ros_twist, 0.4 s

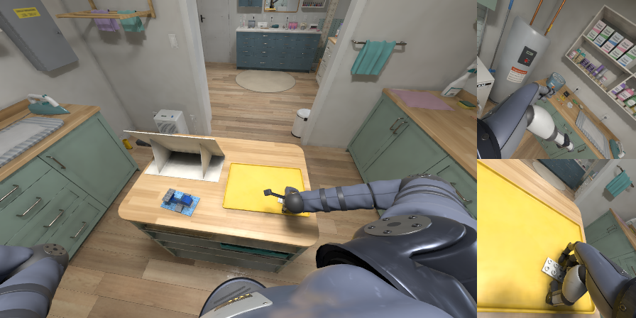R 375 -378 1, 1 0 -100, 70 -71 0, 26, tips 16 18 106, 16 75 107, 6 44 74, -10 40 66, -21 39 59. L 413 561 570, 89 35 -29, 38 -93 4, 96, tips 15 12 123, 21 -106 124, 4 -106 125, -13 -107 122, -28 -104 102. Base. Head -23 47. Camera 123 -30 705, 63 -26 -74, -38 -92 0

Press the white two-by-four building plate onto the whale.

right_twist: {linear: {x: 0.000, y: 0.000, z: 0.000}, angular: {x: 0.00, y: 0.00, z: 0.00}}
right_gripper: {position: 0.020}
right_thumb: {thumb_x: 0.002, thumb_y: 0.010, thumb_z: 0.000}
right_index: {index_x: 0.001, index_y: -0.011, index_z: 0.001}
right_middle: {middle_x: 0.000, middle_y: 0.000, middle_z: 0.000}
right_ring: {ring_x: 0.000, ring_y: 0.000, ring_z: 0.000}
right_little: {little_x: 0.000, little_y: 0.000, little_z: 0.000}
left_twist: {linear: {x: 0.000, y: 0.000, z: 0.000}, angular: {x: 0.00, y: 0.00, z: 0.00}}
left_gripper: {position: 0.096}
left_thumb: {thumb_x: 0.000, thumb_y: 0.000, thumb_z: 0.000}
left_index: {index_x: 0.000, index_y: 0.000, index_z: 0.000}
left_middle: {middle_x: 0.000, middle_y: 0.000, middle_z: 0.000}
left_ring: {ring_x: 0.000, ring_y: 0.000, ring_z: 0.000}
left_little: {little_x: 0.000, little_y: 0.000, little_z: 0.000}
cmd_vel: {linear: {x: 0.000, y: 0.000}, angular: {z: 0.000}}
head: {pan: 0.00, tilt: 0.00}
